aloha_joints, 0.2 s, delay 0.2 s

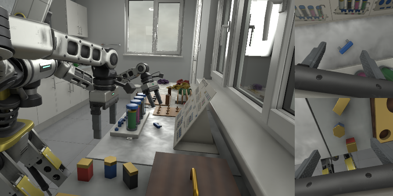R joints 129 58 -125 123 -74 79 -106, 360 -239 181, 0 0 -100, -30 -95 0, 110. L joints 52 29 -28 81 53 -91 -14, 595 221 128, 37 -28 -88, -60 -80 0, 75. Torso joints 326. Base. Camera 417 -829 420, 11 96 -24, 99 -11 3
[0.904, 0.514, -0.481, 1.413, 0.923, -1.584, -0.237, 0.68, 2.249, 1.019, -2.182, 2.145, -1.289, 1.383, -1.847, 1.00, 0.326, 0.000, 0.000, 0.000]

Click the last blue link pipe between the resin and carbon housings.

[1.108, 0.341, -0.661, 1.068, 0.832, -1.744, -0.252, 0.68, 2.249, 1.019, -2.182, 2.145, -1.288, 1.383, -1.848, 1.00, 0.326, 0.000, 0.000, 0.000]
